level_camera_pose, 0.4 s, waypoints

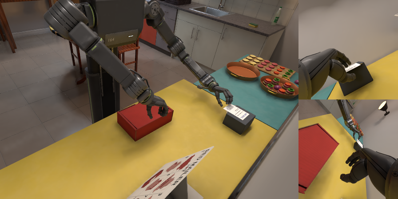R 73 551 618, 11 99 -8, 83 -5 56, 33, tips 13 16 105, 17 62 105, 3 62 105, -10 63 102, -23 65 92. L 472 637 840, 20 58 -79, -42 78 47, 28, tips 12 -19 105, 17 -60 105, 3 -60 105, -11 -60 102, -23 -62 92. Base. Camera 718, 5 61 79, 100 -8 0
R518638404511599492583495556033t500500500i500500500m500500500r500500500l500500500 L618659460520558421458578547028t500500500i500500500m500500500r500500500l500500500 B500500500

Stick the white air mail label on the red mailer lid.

R518638404511599492583495556034m500501500 L623660454521557421459579546028l500501500
